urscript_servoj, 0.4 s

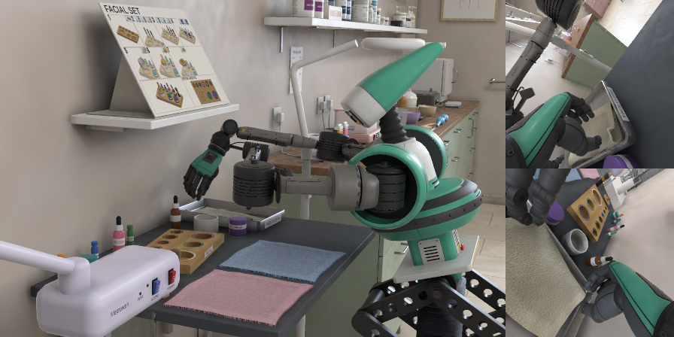R joints 106 30 -76 58 -80 69 109, 726 -142 861, 36 -12 -92, 3 99 -12, 25, tips 15 27 124, 21 67 125, 4 67 125, -13 68 122, -28 69 109. L joints 109 27 -87 102 84 -46 -20, 539 -110 861, 37 -12 -92, 3 99 -11, 35, tips 16 -20 125, 21 -70 125, 4 -71 125, -13 -71 122, -28 -73 109. Torso joints 113. Base. Camera -186 1789 1343, 35 -92 -18, -93 -36 2
servoj([1.8447, 0.5265, -1.3211, 1.0198, -1.3932, 1.2104, 1.8962]) # right
rq_move(189) # right
set_thumb([0.015, 0.027, 0.124]) # right
set_index([0.021, 0.067, 0.125]) # right
set_middle([0.004, 0.067, 0.125]) # right
set_ring([-0.013, 0.068, 0.122]) # right
set_little([-0.028, 0.069, 0.109]) # right
servoj([1.8993, 0.4671, -1.5166, 1.7774, 1.4748, -0.7964, -0.3566]) # left
rq_move(162) # left
set_thumb([0.016, -0.020, 0.125]) # left
set_index([0.021, -0.070, 0.125]) # left
set_middle([0.004, -0.071, 0.125]) # left
set_ring([-0.013, -0.071, 0.122]) # left
set_little([-0.028, -0.073, 0.109]) # left
set_torso([0.113])
set_base([0.000, 0.000, 0.0000])

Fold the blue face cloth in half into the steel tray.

servoj([1.8777, 0.5875, -1.3133, 1.1383, -1.3935, 1.2406, 1.9734]) # right
set_thumb([0.015, 0.026, 0.124]) # right
set_index([0.021, 0.068, 0.125]) # right
set_middle([0.004, 0.068, 0.125]) # right
set_little([-0.028, 0.068, 0.109]) # right
servoj([1.9571, 0.4867, -1.5024, 1.8474, 1.4882, -0.8284, -0.2868]) # left
rq_move(167) # left
set_thumb([0.015, -0.023, 0.124]) # left
set_little([-0.027, -0.072, 0.109]) # left
set_base([0.000, 0.000, -0.0003])
